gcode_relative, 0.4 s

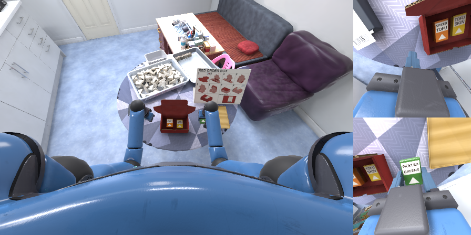R 500 -199 116, 19 -2 -98, -2 -100 1, 49. L 475 185 147, 14 -11 -98, -43 -90 4, 0. Base. Head 0 62. Camera 94 0 897, 47 0 -88, 0 -100 0

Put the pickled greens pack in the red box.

T1 G91 G1 X-3.3 Y92.5 Z1.5 A-0.2 B0.2 C0.8 S44.5
T2 G91 G1 X0.0 Y0.0 Z0.0 A0.0 B0.0 C0.0 S0.2
